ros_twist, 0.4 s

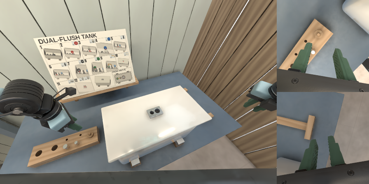R 402 -474 283, 24 -24 -94, -70 -71 0, 21. L 368 261 223, 12 -11 -99, -71 -71 0, 42. Base. Head -1 47. Camera 182 -1 617, 68 -1 -73, -2 -100 0

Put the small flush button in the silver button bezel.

right_twist: {linear: {x: 0.000, y: 0.000, z: 0.000}, angular: {x: 0.00, y: 0.00, z: 0.00}}
right_gripper: {position: 0.021}
left_twist: {linear: {x: -0.067, y: 0.124, z: -0.178}, angular: {x: -0.12, y: -0.08, z: 0.19}}
left_gripper: {position: 0.042}
cmd_vel: {linear: {x: 0.000, y: 0.000}, angular: {z: 0.000}}
head: {pan: 0.00, tilt: 0.00}
